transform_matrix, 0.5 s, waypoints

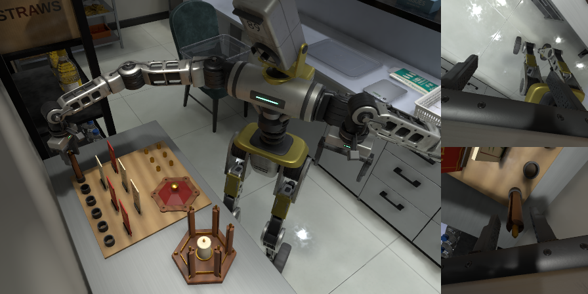R 441 -612 143, 0 0 -100, 95 30 0, 48. L 220 271 354, 0 0 -100, 0 -100 0, 110. Base. Camera 925 259 1010, -65 -33 -69, -48 88 3
right matrix: -0.298 0.955 -0.005 0.441 0.955 0.298 0.001 -0.612 0.003 -0.004 -1.000 0.143; gripper: 0.048
left matrix: 1.000 0.001 0.000 0.220 0.001 -1.000 0.000 0.271 0.000 0.000 -1.000 0.354; gripper: 0.110
base: 0.000 0.000 0.000

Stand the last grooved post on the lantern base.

right matrix: -0.298 0.955 -0.004 0.441 0.955 0.298 0.001 -0.612 0.002 -0.004 -1.000 0.144; gripper: 0.000
